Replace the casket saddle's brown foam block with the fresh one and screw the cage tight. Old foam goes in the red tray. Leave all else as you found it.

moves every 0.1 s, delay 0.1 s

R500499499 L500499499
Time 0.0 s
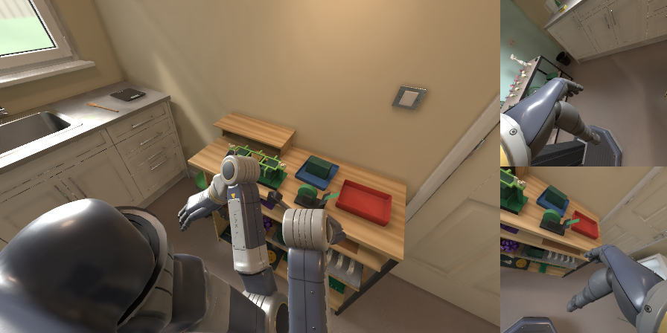C542 R541626318498600503578500563096t515488623i521606624m504606625r487607622l472604602e519624238 L466627335503600503600497503096t515512623i521394624m504394625r487393622l472396602e505623275 E535541

B502502501
B507508503
B514515506
R499501502 B521523509
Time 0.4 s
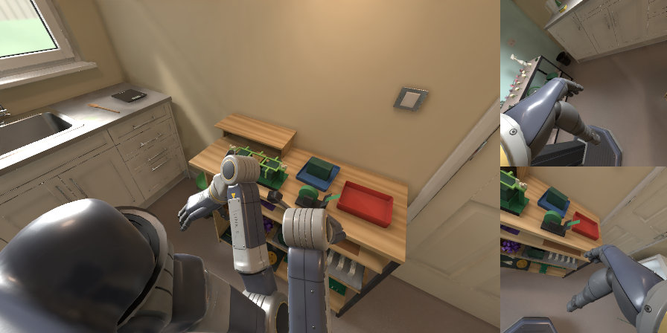C541 R541626318498600503578499563096t515488623i521606624m504606625r487607622l472604602e519624239 L466626336503600504600497503096t515512623i521394624m504394625r487393622l472396602e505623276 E535541

B527530511
B532536514
B536540516
B540544517
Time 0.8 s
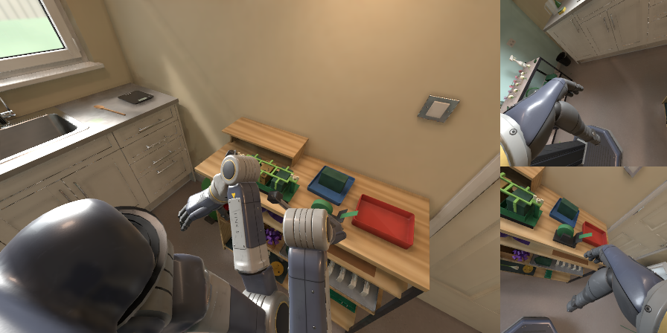C541 R541626318498600503578500563096t515488623i521606624m504606625r487607622l472604602e519624239 L466626336503600503600497503096t515512623i521394624m504394625r487393622l472396602e505623276 E535541

B543547518
B544549519
B544550519
B543549519
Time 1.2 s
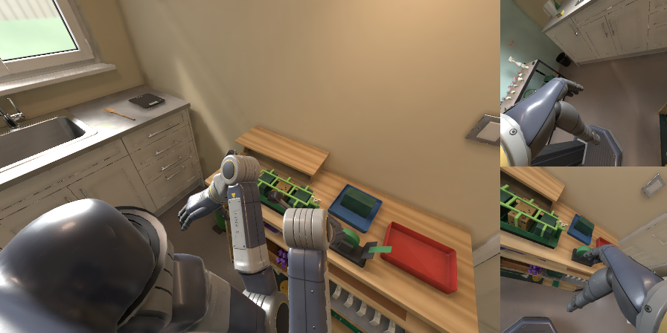C542 R541626318498600502578500563096t515488623i521606624m504606625r487607622l472604602e520624235 L466626336503600503600497503096t515512623i521394624m504394625r487393622l472396602e506623271 E535541

B541546518
L500499497 B539543517
B535539515
B530533513
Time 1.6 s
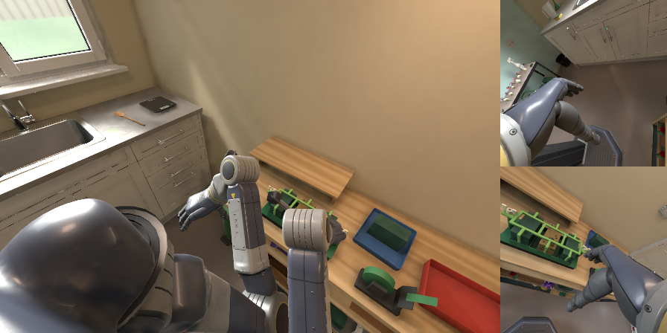C542 R541626317499600502578500563096t515488623i521606624m504606625r487607622l472604602e520624235 L466627335503600503600497503096t515512623i521394624m504394625r487393622l472396602e507623271 E535541

B525527511
B519520508
B512513505
hold
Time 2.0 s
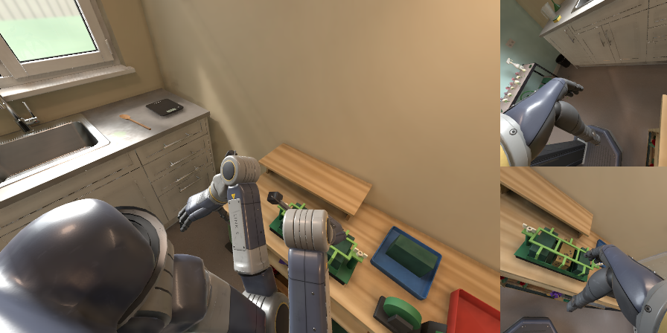C542 R541626317499600502578500563096t515488623i521606624m504606625r487607622l472604602e520624237 L466627335503600503600497503096t515512623i521394624m504394625r487393622l472396602e506623273 E535541

hold
hold
hold
hold
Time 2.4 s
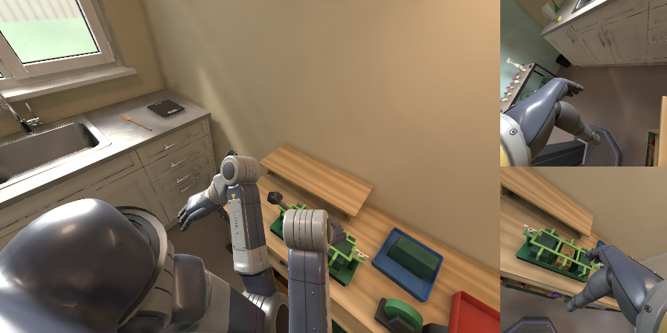C541 R541626318498600503578500563096t515488623i521606624m504606625r487607622l472604602e519624239 L466626336503600503600497503096t515512623i521394624m504394625r487393622l472396602e505623276 E535541

hold
hold
hold
hold
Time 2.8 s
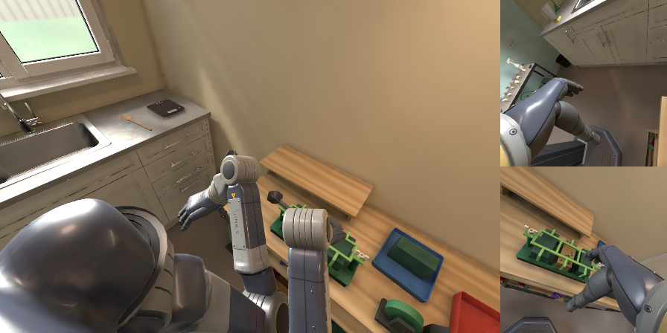C542 R541626318498600502578500563096t515488623i521606624m504606625r487607622l472604602e519624238 L466627335503600503600497503096t515512623i521394624m504394625r487393622l472396602e506623275 E535541

E494502
E473508
E441517
E408526
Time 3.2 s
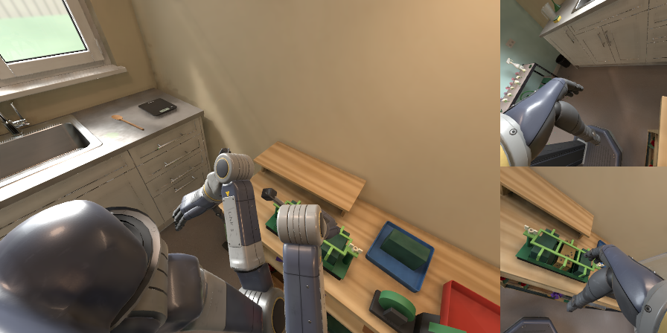C543 R536626320498600502574500568096t515488623i521606624m504606625r487607622l472604602e519624240 L460626333503600503600497509096t515512623i521394624m504394625r487393622l472396602e503623276 E532542

E383533
E371537
E375536
E393531
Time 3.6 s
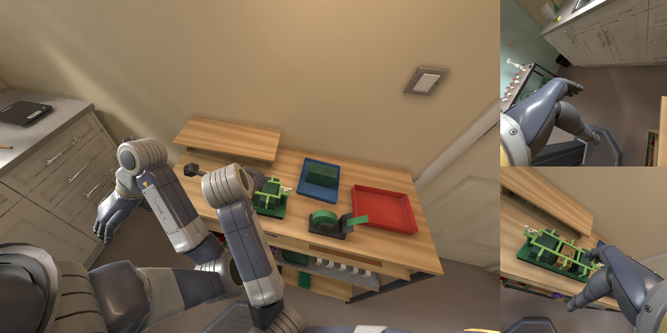C551 R487623329497600501532500595096t515488623i521606624m504606625r487607622l472604602e511621250 L414623304501600504583497556096t515512623i521394624m504394625r487393622l472396602e480620274 E503551

E424522
hold
hold
hold
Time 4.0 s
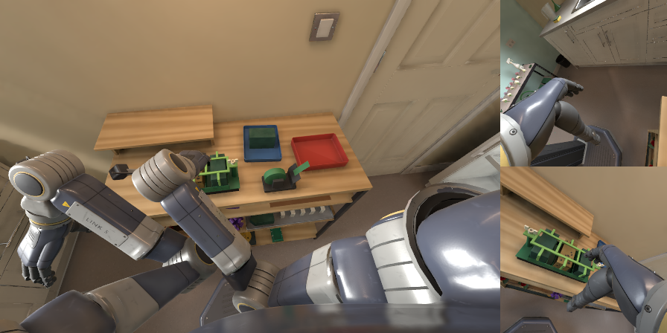C556 R456621321497600500500500600096t515488623i521606624m504606625r487607622l472604602e504619254 L395621274499600504560497580096t515512623i521394624m504394625r487393622l472396602e467618267 E484556

hold
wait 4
Li498500500m500512501r500507501l500501500
Li496500500m500543488r500533498l502518507
Li495500500m501558464r502561474l505549500
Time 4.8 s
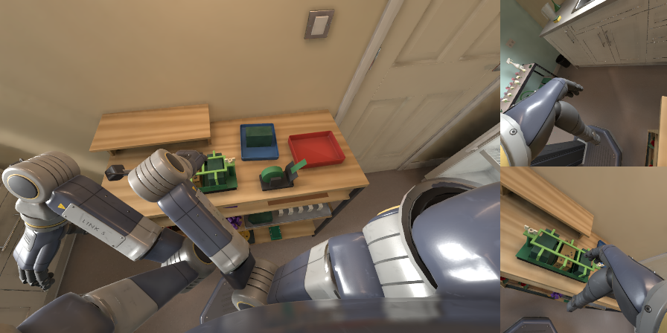C556 R456621321497600500499500600096t515488623i521606624m504606625r487607622l472604602e504619254 L395621273499600504560497580096t515512623i520394624m504402626r487398622l472397603e467618266 E484556

Lm502543455r502554453l507562474
Li498500500m502519466r504529453l505542454
Lm501504486r502506473l503513462
Lm501502493r500501491l501500483
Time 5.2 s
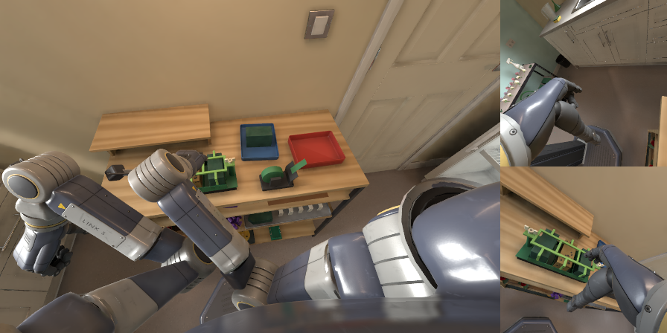C556 R456621321497600500499500600096t515488623i521606624m504606625r487607622l472604602e504619254 L395621273499600504560497580071t515512623i516395624m506456579r490460572l478461566e467618266 E484556

Lm500500496r500500495l501500494
Rm500499500 Lm500500497l500500496
Ri498500500m500488501r500494501l500499500 Ll500500498
Ri496500500m500457488r500467498l502482507 Ll500500499
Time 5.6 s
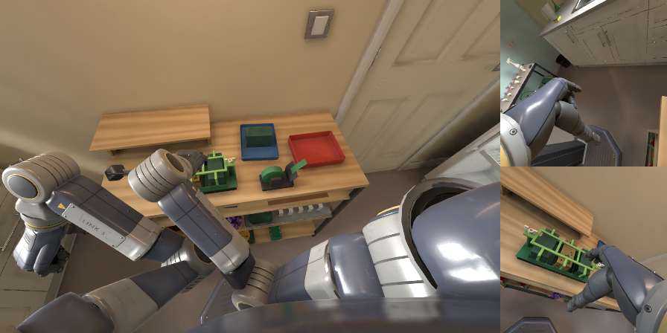C556 R456621321497600500499500600096t515488623i521606624m504605625r487607622l472604602e504619254 L395621273499600504560497580072t515512623i515394624m506456575r490460567l479461560e467618266 E484556

Ri495500500m502442464r502439474l505451500
Rm502458455r502446453l507438474
Ri498500500m502482466r504471452l505458454
Rr502493474l503487462
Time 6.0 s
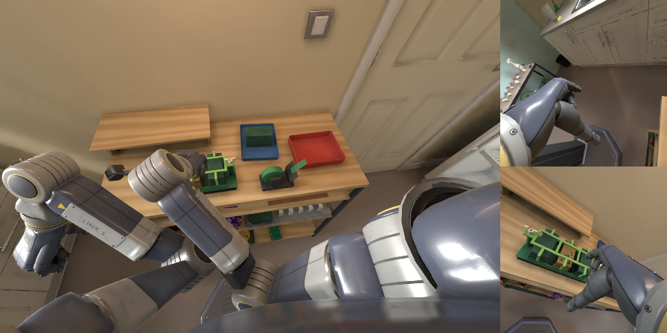C556 R456621321497600500499500600072t515488623i516604624m506545582r490541578l478539580e504619254 L395621273499600504560497580072t515512623i515394624m506457575r490460567l479461560e467618266 E484556

Rm500498493r500499492l501500483
Rr500500495l501500494
Rr500501496l500500496
R500498501l500500498
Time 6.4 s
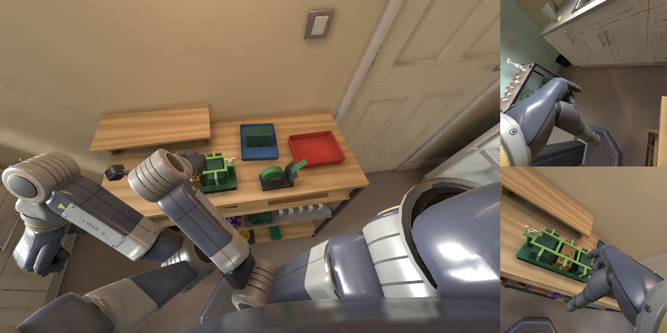C556 R456621321497600500499500600072t515488623i515605624m506543575r490540568l479539561e504619254 L395621273499600504560497580072t515512623i515394624m506457575r490460567l479461560e467618266 E484556

R499496503501499501500l500500499
R498494505501498502500e500500508
R497492508501498503500e500501513
R496490511502497504500e500500515
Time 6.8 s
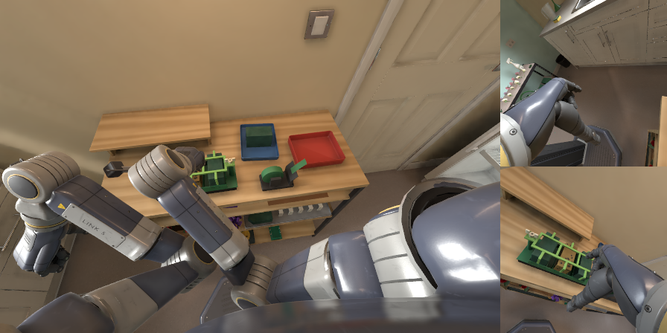C556 R454619323495600501497499600072t515488623i515606624m506543575r490540567l479539560e504619256 L395622273499600504560497580072t515512623i515394624m506457575r490460567l479461560e467618266 E484556

R495487513502496505500e500499517
R495485515503496505500e500499520
R496484516504495505500e502499522
R496483518504494505500e503499525
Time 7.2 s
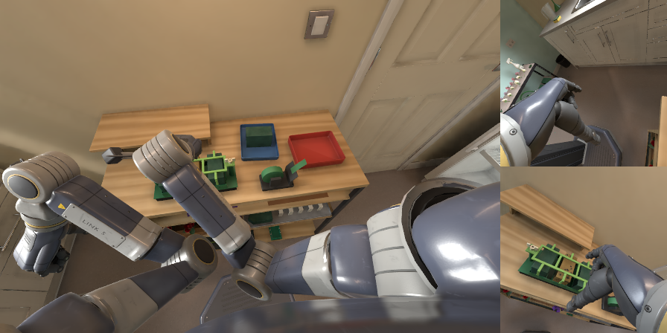C556 R452614329488599505491494599072t515488623i515606624m506543575r490540567l479539560e503618263 L395621273499600504560497580072t515512623i515394624m506457575r490460567l479461560e467618266 E484556

R497482519505493504500e505499527
R498482519505493504500e508499529
R500483519505493504500e511498530
R502485520506492502500e514498531
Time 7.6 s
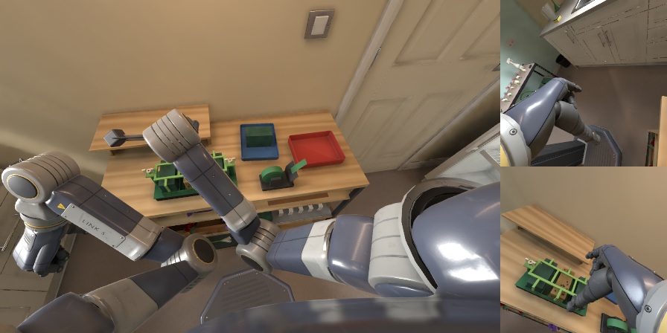C556 R450606338482598510482487597072t515488623i515606624m506543575r490540567l479539560e506618275 L395621273499600504560497580072t515512623i515394624m506457575r490460567l479461560e467618266 E484556

R504487519506491501500e517498531
R507489517505491500500e520498530
R509492516504491499500e523497529
R510497515504492498500e526497528
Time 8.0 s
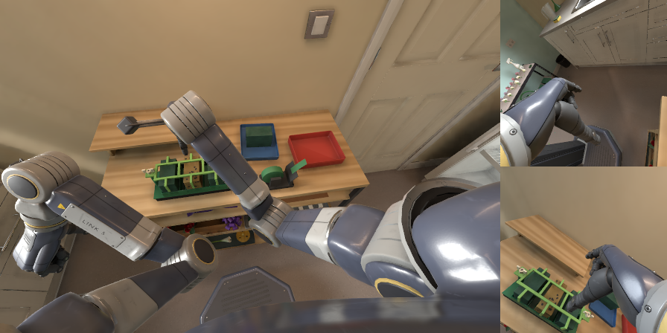C556 R452601348480597516467478592072t515488623i515606624m506543575r490540567l479539560e515616292 L395621273499600504560497580072t515512623i515394624m506457575r490460567l479461560e467618266 E484556

R513502514503492497500e529497526
R515506512502492496500e531497523
R517509510501492496500e532497520
R518512508500492495500e532496517
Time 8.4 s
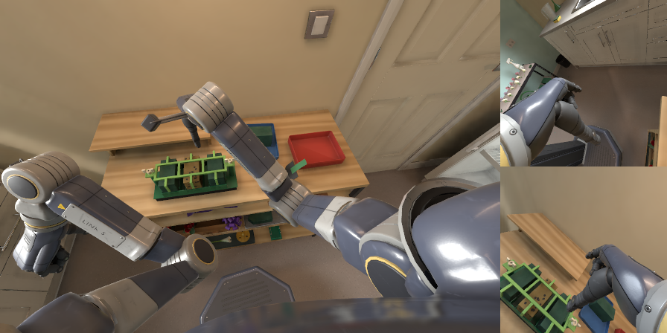C556 R457603353484597517456477587072t515488623i515606624m506543575r490540567l479539560e525615300 L395621273499600504560497580072t515512623i515394624m506457575r490460567l479461560e467618266 E484556

R520514506498493494500e532496514
R521517504497494495500e532496511
R521519502497494495500e532497508
R521519500496495495500e530496506
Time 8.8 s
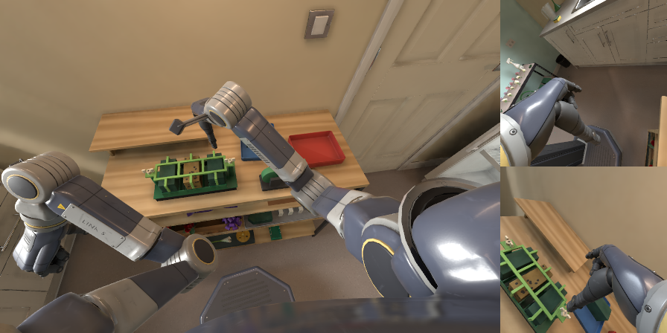C556 R467611356491599512445485582072t515488623i515606624m506543575r490540567l479539560e543614307 L395621273499600504560497580072t515512623i515394624m506457575r490460567l479461560e467618266 E484556

R521518499495496495500e527496504
R520517498496497496500e524496502
R517516497496497497500e522497501
R515514497496498497500e518497500
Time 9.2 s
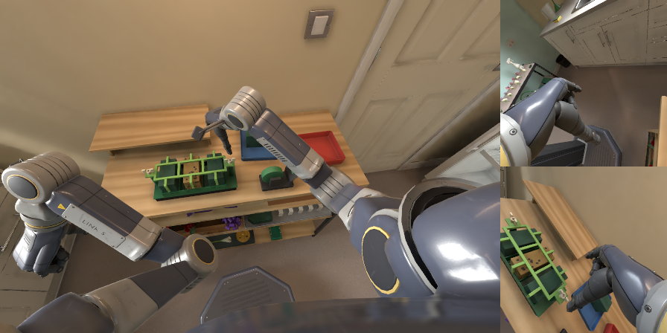C556 R476619355497600505440494580072t515488623i515606624m506543575r490540567l479539560e554612308 L395621273499600504560497580072t515512623i515394624m506457575r490460567l479461560e466618266 E484556

R513512497496498497500e514497500
R511509497497498498500e511498500
R508506497498499499500e508499500
R504503498e504499500
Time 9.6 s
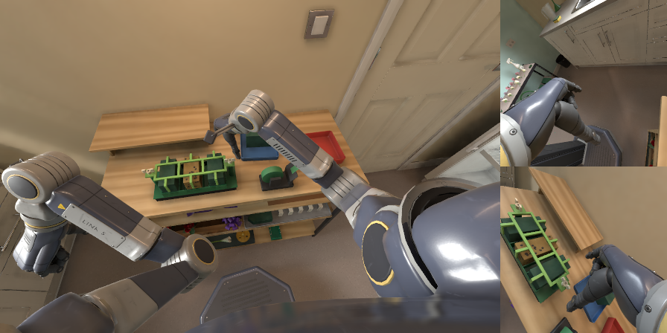C556 R480623354500600501438499578072t515488623i515606624m506543575r490540567l479539560e559612307 L395621273499600504560497580072t515512623i515394624m506457575r490460567l479461560e466618266 E484556

R501501498499500500500
hold
hold
hold
hold
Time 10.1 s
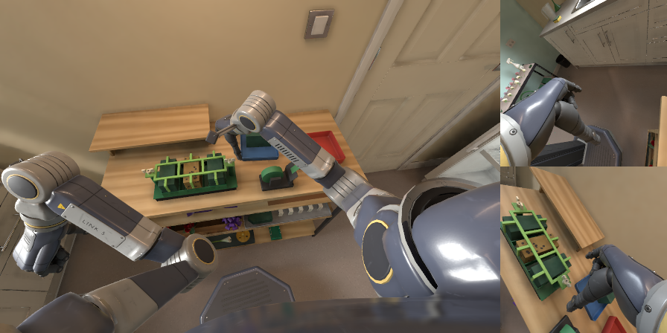C556 R481624354500600500438500578072t515488623i515606624m506543575r490540567l479539560e560612307 L395621273499600504560497580072t515512623i515394624m506457575r490460567l479461560e466618266 E484556

hold
hold
R500499498
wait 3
L500500500
L499499503501502500500
L497498508502505500500
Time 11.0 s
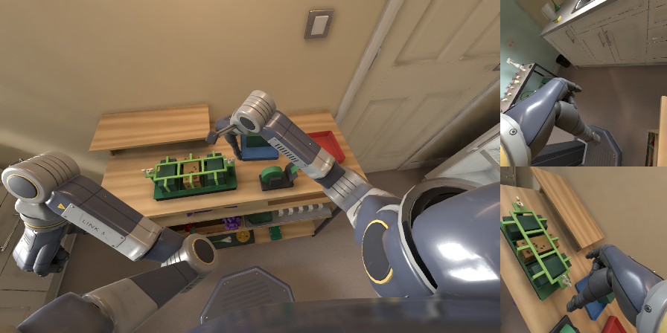C556 R481624354500600500438500578072t515488623i515606624m506543575r490540567l479539560e560612307 L395621273499600504560497580072t515512623i515394624m506457575r490460567l479461560e466618266 E484556

L494497514503507501500e494500502
L492496520505510501500e491501502
L491494526506514501500e490501504
L491491533507517502500e489500506
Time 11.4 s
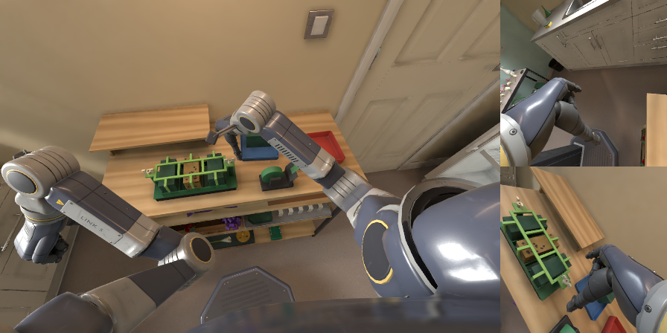C556 R481624354500600500438500578072t515488623i515606624m506543575r490540567l479539560e560612307 L392620282499599510570493571072t515512623i515394624m506457575r490460567l479461560e463618268 E484556

L491489538508520504500e487500506
L491486543508523504500e485501505
L492483547508525505500e482500505
L495480550509527507500e481500504
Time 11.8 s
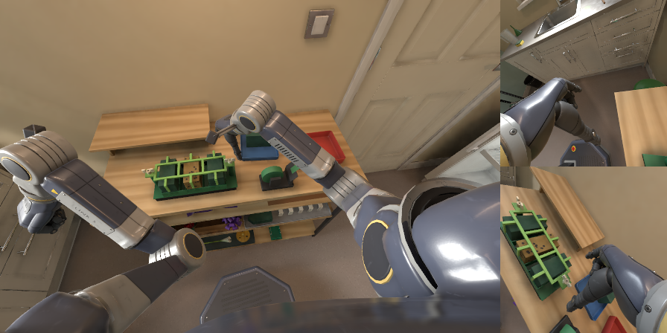C556 R481624354500600500438500578072t515488623i515606624m506543575r490540567l479539560e560612307 L388615297499598520587491548072t515512623i515394624m506457575r490460567l479461560e458618270 E484556

L499478552508530508500e479501504
L503477553507531509500e477500504
L508477552507532509500e475500502
L514478551506533510500e473500500
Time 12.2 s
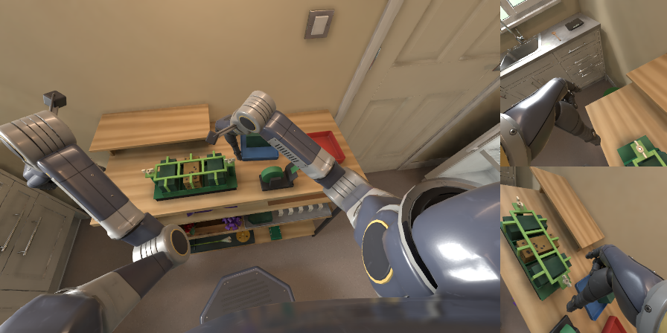C556 R481624354500600500438500578072t515488623i515606624m506543575r490540567l479539560e560612307 L388605324500595531600500499072t515512623i515394624m506457575r490460567l479461560e446618272 E484556

L519480549504534511500e472500499
L523484545503534511500e471499498
L527490540502533510500e471500495
L530497534501533509500e471500493
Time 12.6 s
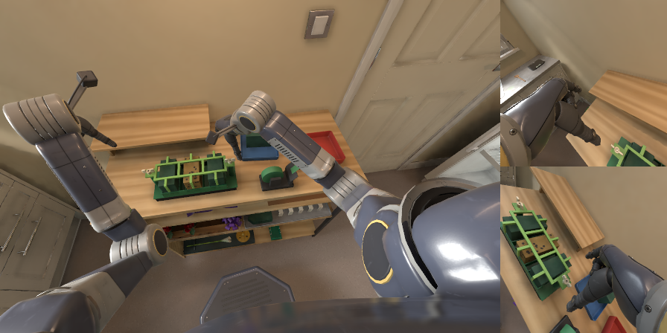C556 R481624354500600500438500578072t515488623i515606624m506543575r490540567l479539560e560612307 L396597345502594535586517451072t515512623i515394624m506457575r490460567l479461560e434617272 E484556

L532503528500532509500e471499491
L532508522499530508500e472498490
L529513515497528506500e472497489
L522515507496526506500e471496488
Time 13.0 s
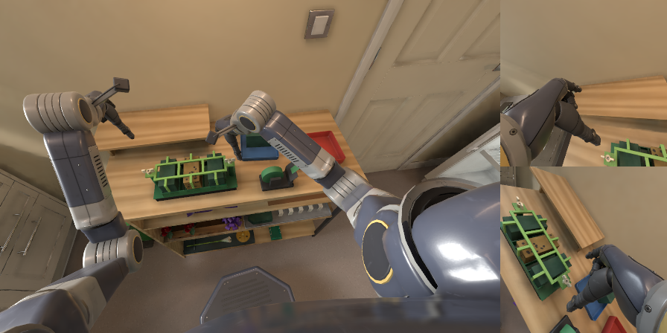C556 R481624354500600500438500578072t515488623i515606624m506543575r490540567l479539560e560612307 L409599356504595531556524421072t515512623i515394624m506457575r490460567l479461560e424617269 E484556

L514516499496523506500e470495487
L508517493495520506500e470493486
L502517489493517505500e472492485
L499518486493515505500e474491485
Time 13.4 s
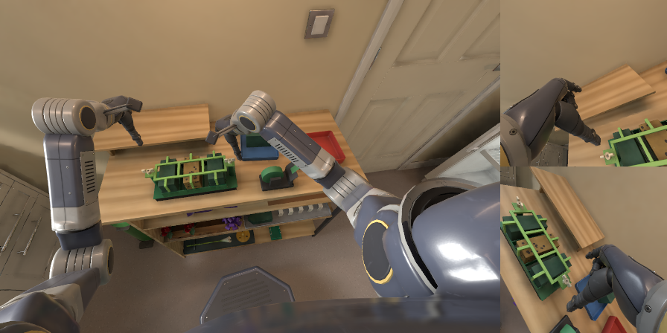C556 R481624354500600500438500578072t515488623i515606624m506543575r490540567l479539560e560612307 L416607356504598521519520404072t515512623i515394624m506457575r490460567l479461560e408613262 E484556

L497520484493513504500e476492484
L496520484493511503500e479492485
L496519484493510502500e482493486
L496517484494508501500e485493487
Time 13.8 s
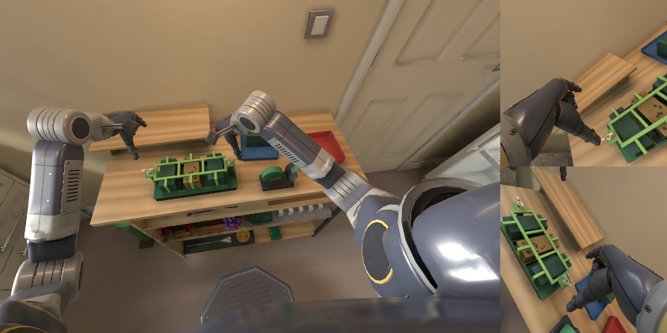C556 R481624354500600500438500578072t515488623i515606624m506543575r490540567l479539560e560612307 L414615351501599511502511401072t515512623i515394624m506457575r490460567l479461560e401611256 E484556

L497514485494507501500e488494489
L498511487495505501500e491495492
L498509490497504500500e493496493
L499506494498503500500e495497496
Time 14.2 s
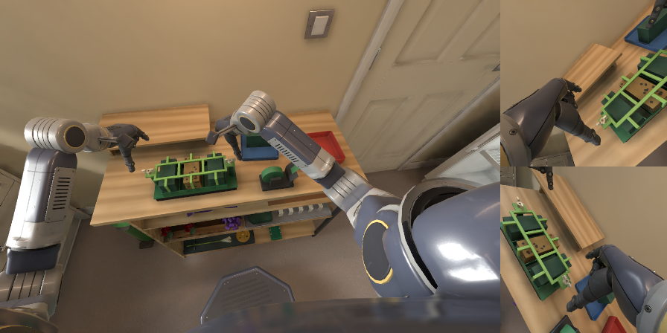C556 R481624354500600500438500578072t515488623i515606624m506543575r490540567l479539560e560612307 L412623344500600501490501400072t515512623i515394624m506457575r490460567l479461560e395609249 E484556

L500502497
L501500498
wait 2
R501499499
hold
L501499499
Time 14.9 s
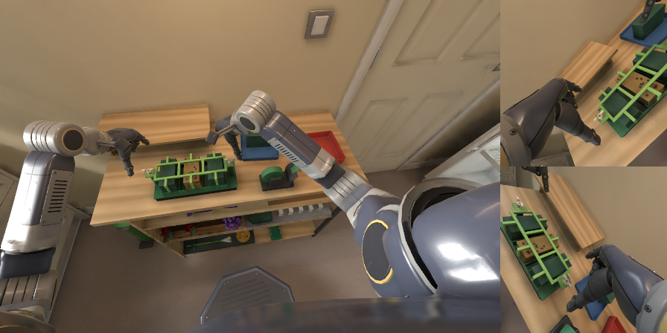C556 R481624354500600500438500578072t515488623i515606624m506543575r490540567l479539560e560612307 L412624342500600500488500401072t515512623i515394624m506457575r490460567l479461560e394608249 E484556

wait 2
R501501499t500507502i500493502 L501500498t500493502i500507502
R501502499t500512501i500489501 L502501498t500488501i500511501
R501503499500500499500t500511501i500488501 L501503498t500489501i500512501
R501504499t500511500i500488500 L501504499t500489500i500512500
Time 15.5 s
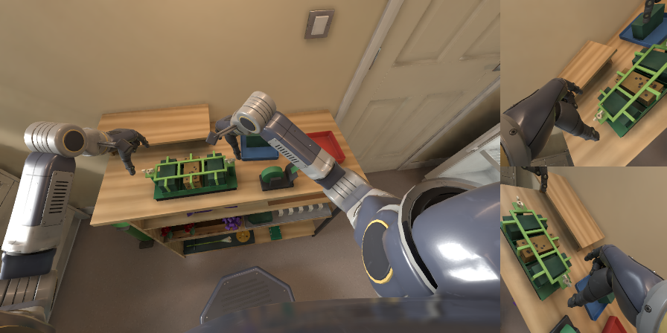C556 R481625354500600500438500578058t515497625i515596626m506543575r490540567l479539560e560612307 L412625342500600500488500401058t515503625i515404626m506457575r490460567l479461560e395609249 E484556

R501504499t500510500i500488500 L500504499t500490500i500512500
R501504500t500511500i500488500 L500504499t500489500i500512500
R501504500t500511500i500490500 L500504499t500489500i500510500
R501505499t500509500i500495500 L501504499t500491500i500505500
